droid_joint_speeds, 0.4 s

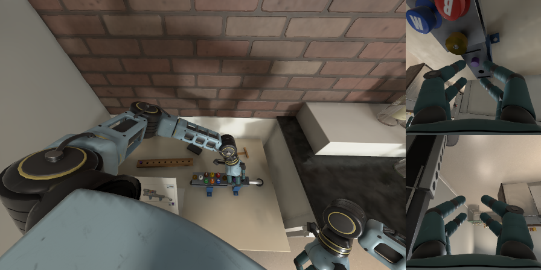R joints 58 66 -94 126 88 -100 136, 190 -268 1063, -61 -20 -76, 31 -95 0, 26, tips 18 -21 131, 19 21 131, -19 20 131, -19 -21 131. L joints 62 31 -100 90 -99 47 65, 403 15 960, -6 -42 -91, 99 10 -11, 27, tips 19 23 130, 19 -21 131, -19 -20 131, -19 21 131. Torso joints 924. Base. Camera 115 37 1616, 52 31 -80, 50 -86 0

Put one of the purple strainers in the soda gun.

[0.00, 0.01, 0.00, 0.03, -0.01, 0.01, 0.02, 0.77, 0.000, 0.000, 0.000, 0.000, 0.000, 0.000, 0.000, 0.000, 0.000, 0.000, 0.000, 0.000, 0.10, 0.15, 0.03, 0.25, -0.01, 0.08, 0.06, 0.74, 0.000, -0.025, -0.001, 0.000, 0.000, 0.000, 0.000, 0.000, 0.000, 0.000, 0.000, 0.000, 0.000, 0.000, 0.000, 0.000]
